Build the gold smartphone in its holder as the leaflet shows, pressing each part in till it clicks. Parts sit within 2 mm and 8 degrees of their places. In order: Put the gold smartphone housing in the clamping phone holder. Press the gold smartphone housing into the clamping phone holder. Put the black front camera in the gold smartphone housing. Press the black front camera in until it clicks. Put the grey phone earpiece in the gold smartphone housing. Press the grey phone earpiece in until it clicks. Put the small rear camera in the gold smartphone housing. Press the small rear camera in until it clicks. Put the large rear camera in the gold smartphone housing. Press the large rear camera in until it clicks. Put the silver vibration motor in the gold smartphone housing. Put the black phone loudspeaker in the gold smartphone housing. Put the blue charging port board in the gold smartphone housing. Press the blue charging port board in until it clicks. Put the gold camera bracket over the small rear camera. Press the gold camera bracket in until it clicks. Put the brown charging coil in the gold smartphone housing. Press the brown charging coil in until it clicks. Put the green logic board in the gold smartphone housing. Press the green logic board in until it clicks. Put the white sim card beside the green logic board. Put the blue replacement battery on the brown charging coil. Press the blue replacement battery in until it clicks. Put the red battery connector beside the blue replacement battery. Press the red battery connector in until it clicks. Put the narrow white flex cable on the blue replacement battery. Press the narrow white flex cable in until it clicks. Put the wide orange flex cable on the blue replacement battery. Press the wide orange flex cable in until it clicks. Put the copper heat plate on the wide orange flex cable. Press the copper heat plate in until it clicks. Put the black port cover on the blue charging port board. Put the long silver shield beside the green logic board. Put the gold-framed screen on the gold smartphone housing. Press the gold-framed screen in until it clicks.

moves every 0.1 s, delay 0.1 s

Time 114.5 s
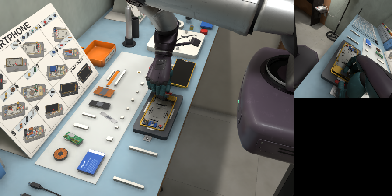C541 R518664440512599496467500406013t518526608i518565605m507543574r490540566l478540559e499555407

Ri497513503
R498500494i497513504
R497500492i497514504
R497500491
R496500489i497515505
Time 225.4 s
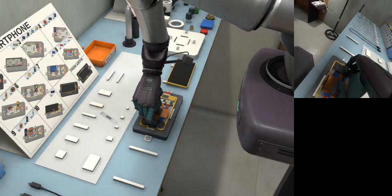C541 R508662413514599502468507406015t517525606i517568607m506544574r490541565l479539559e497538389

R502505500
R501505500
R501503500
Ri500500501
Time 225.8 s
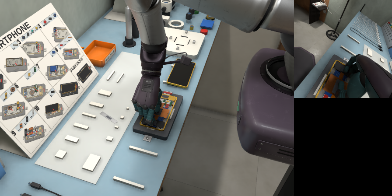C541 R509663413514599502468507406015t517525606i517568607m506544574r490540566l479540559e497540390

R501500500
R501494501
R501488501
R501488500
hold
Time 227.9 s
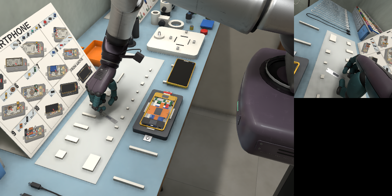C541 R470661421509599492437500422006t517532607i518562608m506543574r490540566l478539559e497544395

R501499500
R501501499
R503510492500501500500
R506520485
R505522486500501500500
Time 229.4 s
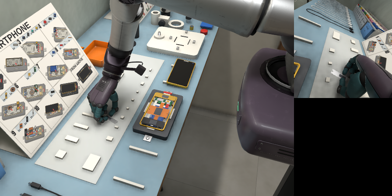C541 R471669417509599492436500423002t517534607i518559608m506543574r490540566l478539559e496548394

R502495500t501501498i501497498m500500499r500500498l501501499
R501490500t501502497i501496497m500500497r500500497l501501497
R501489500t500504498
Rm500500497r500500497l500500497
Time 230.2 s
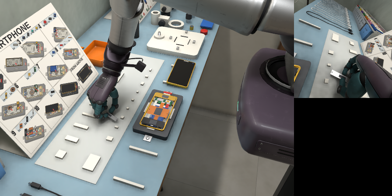C541 R471666417509599492436500423002t517534606i518559608m507544568r490540560l479540554e496546393

R504494501m500500497r500501498l500501498
R509486503500499500500
R520479506499496499500
R533478509499493499500m500501499r499501499
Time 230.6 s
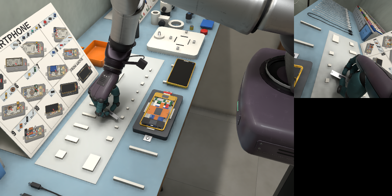C541 R476661419510599492439500421002t517534606i518559608m507544565r491541558l478541552e497542393

R544484512499491498500
R549491514498489498500
R552497515498489498500e502505512
R552499515498489498500e502508514
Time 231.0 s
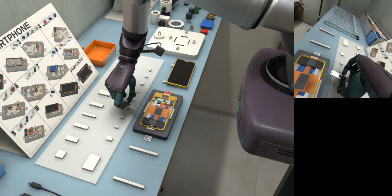C541 R491657423512599492448499415003t517534606i518559608m507545564r490542558l478541552e498540397

R553501515499489497500e503507515
R552503515499489497500e504509518
R546506513499490498500e503510515
R535510509499492498500
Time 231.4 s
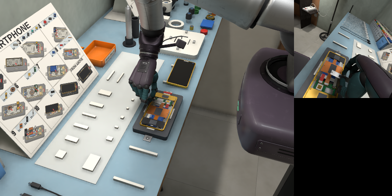C541 R510659428516598492460499408003t517534606i518559608m507545564r490542558l478541552e500543403

R522512505
R510513502500498499500
R504510501
hold
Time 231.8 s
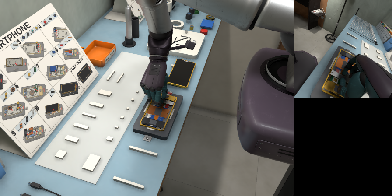C541 R515663430518598493464499407003t517534606i518558608m507545564r490542558l478541552e500547406

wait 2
R501499499
hold
R501499500
R501499500500501500500
R501500500
R500501500
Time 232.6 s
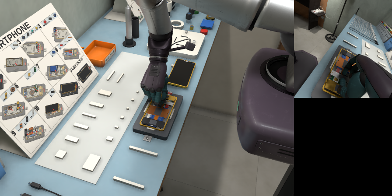C541 R515663430518598493463500407003t517534606i518558608m507545564r490542558l478541552e500547406

R500502500
R501502500
R501502500
hold
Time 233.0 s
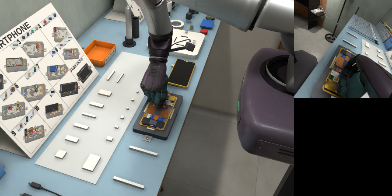C541 R515664430518598493463500407003t517534606i518559608m507545564r490542558l478541552e500547406

hold
R501499500
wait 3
R501500500t501502499i501498498
Rt500501500i500499500
Rt500498500i500502500
Rt500496500i499503500
Rt500497500
Rt500499500
Ri500501500
hold
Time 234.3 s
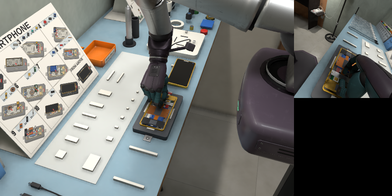C541 R515664430518598493463500407007t517531606i518562608m507545564r490542558l478541552e500547406

R501499499
R501495499
R502492502502500501500i500501500m500500501r500500501l500500501
R505493510506499503500m500499505r500500503l500499504
R506498515509499504500m500499507r500500504
R505504511m500500506l500500502
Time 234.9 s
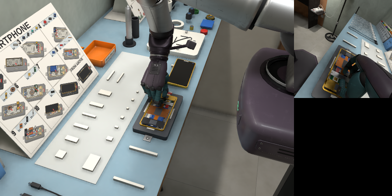C541 R516662432516599497464503407007t517531606i518563608m507544568r490541560l478540555e500545405

R503506505m500500505r500500502l500500502
R501505501501500501500r500500502
R500503500r500500502
Rr500500502l501500502
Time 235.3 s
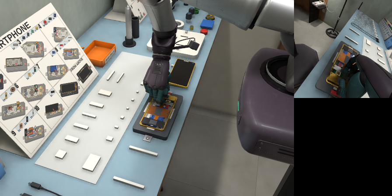C541 R516663435514599501464506407007t517531606i518563607m507543574r490541563l478540557e500545406

R501499500r500500502
R501492500
R501488500i499500501r500499501l500499501
R501489500
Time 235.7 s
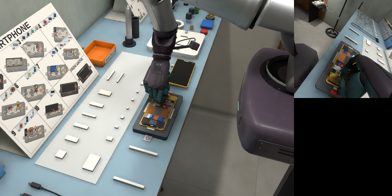C541 R516661435513599501464506407007t517531606i518563608m507543574r490541565l478539559e500543405

Rr500499501
hold
Rl501500500
hold
R501496501500501500500t499491500i499509499
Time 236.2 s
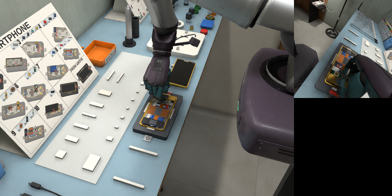C541 R516660435513599501464506407007t517531606i518563608m507543574r490540566l479539560e501542405

R503487504500504500500t498482506i498520507
R507480510500510501500t499481514i497527517
R512479520500520502500t499475517i499526516
R516484529500529503500t502477511
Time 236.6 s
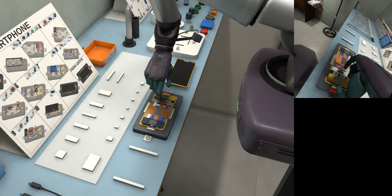C541 R518654438513599500453506412045t516508621i514594625m507543574r490540566l479539560e503538408

R519491535501534503500t500484503i501507500
R520497536501535503500t499494500i500503499
R520499536501535503500t498498500
R520500536502535503500
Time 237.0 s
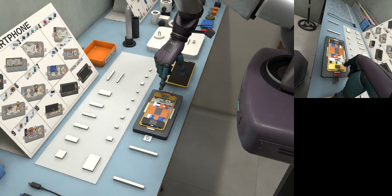C541 R525652453507600496416504445063t515492624i515598626m507543574r490540566l479539560e511537420

R521500536502535503500
R520499535503535503500
R520499535503536503500
R520499535503536502500
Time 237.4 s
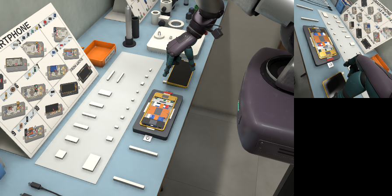C541 R531652465503600496402502482063t515492624i515598626m507543574r490540566l479539560e519536430

R520499535503535502500
R518500532503532501500e511500510
R514503525503526501500e507501507
R510504516502518500500i500503499e503504504
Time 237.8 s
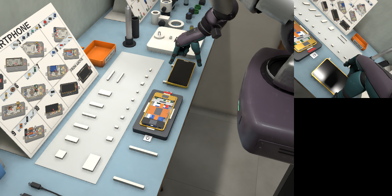C541 R538653477500600499403500523063t515492624i515598626m507543574r490540566l479539560e524536434

R505503508502509500500
hold
hold
R501499499500500500500
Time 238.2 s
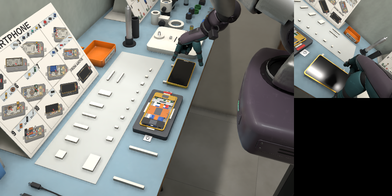C541 R539654479500600500405500531063t515492624i515598626m507543574r490540566l479539560e524536435

hold
R501499499
hold
Rt500499500i502505499m499500509
Rt500498500i505506499m498507528
Rt500497499i507507498m499533545
Rt500496499i506504499m500557539
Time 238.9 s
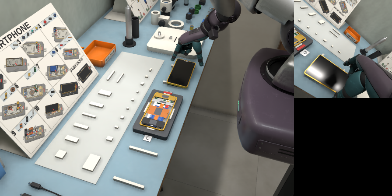C541 R539654479500600500405500531068t515491624i519602625m506546595r490540566l479539560e524536435

Rm501552520
Rm502531504
Rm501512500
hold
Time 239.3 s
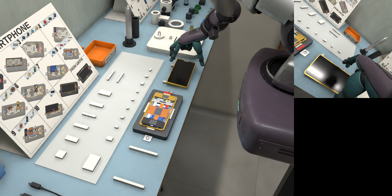C541 R539654479500600500405500531096t515488623i523604625m506605626r490540566l479539560e524536435

R498504497500500501500t500505502i500497501m500500499
R492514491501500504500t500510503i500498501m500497500r500500499l500500499
R488523488501500506500t500502501m500498500r501500500l500501500
R492523491501500505500t500501500m500498500r501500500
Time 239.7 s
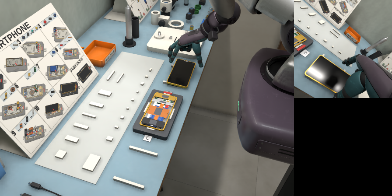C541 R537657477497600500405497531094t515494625i523601626m506604625r490540566l479539559e524539436

R497518496t500504501i500499500m500497500r500500499l500500499
R500512498t501500500i501501499m501500500r499500500l500499500
R500508499t500504501m500498501r499500499
Rt500497499m500499500r500500501l500500501
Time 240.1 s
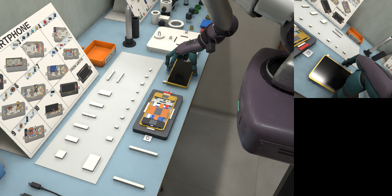C541 R535664476494600501405494531090t515495625i524597627m507602626r490540565l479539559e525544438

Rt500502501i500504499m500497500r500500499l500501500
Rt500504501i500503499m500496500r500500497l501500497
Rt500499500i500504499m500501500r500500501l501500500
Rt500502500m500499500r500500501
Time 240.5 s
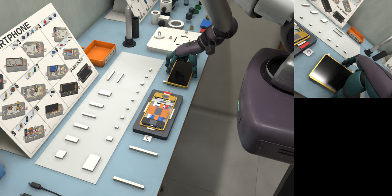C541 R535664476494600501405494531087t515497626i524600626m506599626r490540564l479539558e525544438

Rt500504500i500499500m500498500r500501498l500501498
Rt500505501r500500497l500500497
Rr500500497l500500497
R500499498t500492498i500501499m500503499r500500502l500500502
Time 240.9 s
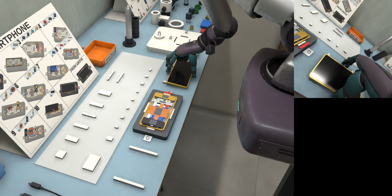C541 R535664476494600501405494531083t515500626i524599626m506597626r490540562l479539556e525544438

Rt500491498m500503500r500500502
Rt500494499r500500502
R501500499r500500502l500500501
Rt500501500l500500501
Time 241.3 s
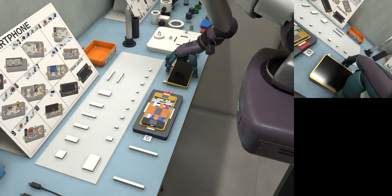C541 R535664476494600501405494531093t515492624i524600625m506600626r490540565l478540559e525544438

Rt500502500i500495500m500497500
Rt500504500i500494500m500496500
Rt500504500i500494500m500496500
Rt500504500i500494500m500496500
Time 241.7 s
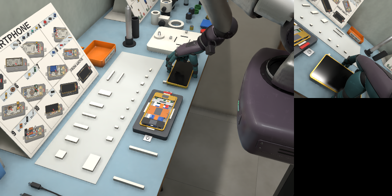C541 R535664476494600501405494531084t515497625i524594625m506597626r490540566l478540559e525544438

Rt500504500i500494500m500496500
Rt500504500i500494500m500495500
Rt500499500i500499500m500495500
R501497499m500495500
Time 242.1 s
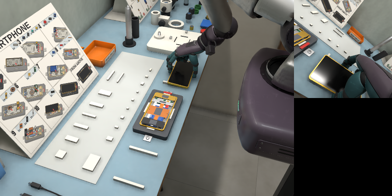C541 R535664476494600501405494531077t515498624i524590625m506591626r490540566l478540559e525544438

R501494499m500495500
R500490499m500495500
R500488499t500507501i500496501m500499500
R501490499t500515501i500493500m500496499r500500497l501500498
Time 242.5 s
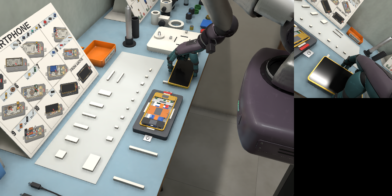C541 R535661476494600501405494531076t516498625i524589626m506589626r490540566l478540559e525542437

R501494500t500521501i499490500m500493499
R501497500t499518501m500492499r500500497l501500497
Rt499518501i499490500m500491499r500500497
Rr500500497l500500498
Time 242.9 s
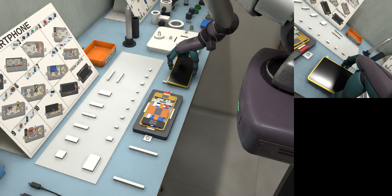C541 R535660476494600501405494531074t516499625i523588625m507588625r490540562l479540556e525541437

R500498499r500500497l500500498
R498490494
R495480486499500500500r500501497l500501498
R488477470498500500500
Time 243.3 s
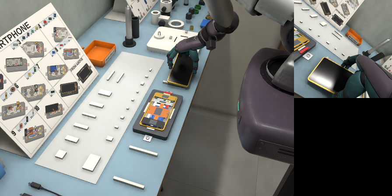C541 R534656473494600500405494531074t515499625i523588625m507588625r490540558l479540553e524537435

R480481454496500499500l500501498e482474470
R474489442495500499500r499501498l500501498e478478466
R473495438495501499500e478482465
R473498437495501499500e480484465
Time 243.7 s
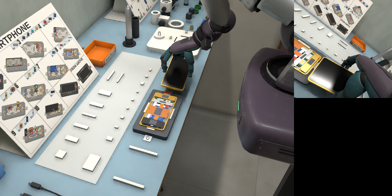C541 R526652455495600496405497532074t515499625i523588625m507588625r490541556l478541551e517529424

R473499437495500499500m499491499r500502499e482486464
R473501438494500499500e483488465
R474504439494500499500e483492465
R479508449495500499500
